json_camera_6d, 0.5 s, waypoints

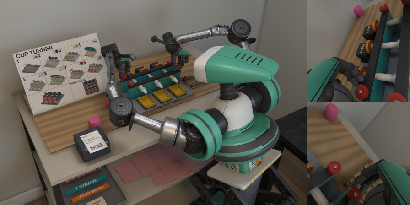R 124 -183 1784, 1 80 61, 61 -48 63, 18, tips 17 26 124, 23 61 126, 5 57 125, -10 43 56, -22 42 51. L -146 -133 1721, 1 79 61, -31 58 -75, 37, tips 15 -21 124, 23 -73 125, 6 -72 126, -10 -41 66, -21 -40 59. Base. Camera 1064, -1 -80 -61
{"right": {"position": [0.124, -0.183, 1.784], "rotation": [-0.791, -0.364, 0.492, 0.612, -0.484, 0.625], "gripper": 0.018, "thumb": [0.017, 0.026, 0.124], "index": [0.023, 0.061, 0.126], "middle": [0.005, 0.057, 0.125], "ring": [-0.010, 0.043, 0.056], "little": [-0.022, 0.042, 0.051]}, "left": {"position": [-0.146, -0.133, 1.721], "rotation": [0.951, 0.182, -0.249, -0.308, 0.584, -0.751], "gripper": 0.037, "thumb": [0.015, -0.021, 0.124], "index": [0.023, -0.073, 0.125], "middle": [0.006, -0.072, 0.126], "ring": [-0.010, -0.041, 0.066], "little": [-0.021, -0.040, 0.059]}, "base": [0.000, 0.000, 0.000]}

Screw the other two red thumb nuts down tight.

{"right": {"position": [0.122, -0.183, 1.784], "rotation": [-0.559, -0.500, 0.661, 0.829, -0.345, 0.440], "gripper": 0.003, "thumb": [0.025, 0.054, 0.113], "index": [0.021, 0.045, 0.120], "middle": [0.005, 0.044, 0.117], "ring": [-0.010, 0.043, 0.056], "little": [-0.021, 0.041, 0.051]}, "left": {"position": [-0.147, -0.133, 1.722], "rotation": [0.951, 0.181, -0.250, -0.308, 0.584, -0.751], "gripper": 0.036, "thumb": [0.016, -0.021, 0.124], "index": [0.023, -0.074, 0.125], "middle": [0.006, -0.073, 0.125], "ring": [-0.010, -0.041, 0.066], "little": [-0.021, -0.039, 0.060]}, "base": [0.000, 0.000, 0.000]}
